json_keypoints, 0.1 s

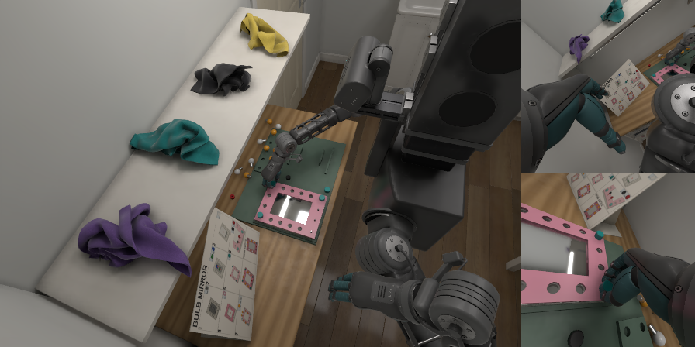R 482 -99 56, 1 0 -100, 48 88 0, 17, tips 14 31 124, 24 62 126, 6 64 125, -10 41 57. L 71 374 574, 0 0 -100, -100 0 0, 96, tips 15 12 123, 21 -106 124, 4 -106 125, -13 -107 122. Base. Camera 159 537 1250, 28 -47 -84, -93 -36 -11
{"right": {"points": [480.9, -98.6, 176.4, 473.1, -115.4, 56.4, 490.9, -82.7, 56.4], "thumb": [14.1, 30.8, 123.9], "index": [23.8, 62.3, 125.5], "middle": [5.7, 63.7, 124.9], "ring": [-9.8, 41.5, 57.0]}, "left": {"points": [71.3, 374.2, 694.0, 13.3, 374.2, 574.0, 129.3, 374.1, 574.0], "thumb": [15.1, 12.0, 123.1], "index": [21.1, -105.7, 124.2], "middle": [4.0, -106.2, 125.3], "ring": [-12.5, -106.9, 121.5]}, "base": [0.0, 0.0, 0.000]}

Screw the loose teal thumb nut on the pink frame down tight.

{"right": {"points": [482.0, -98.1, 176.4, 474.5, -105.1, 56.4, 491.5, -90.8, 56.5], "thumb": [16.3, 44.7, 120.0], "index": [22.6, 55.4, 123.4], "middle": [5.6, 58.9, 123.2], "ring": [-9.8, 41.7, 56.2]}, "left": {"points": [71.5, 374.3, 694.2, 13.5, 374.3, 574.2, 129.5, 374.2, 574.2]}}
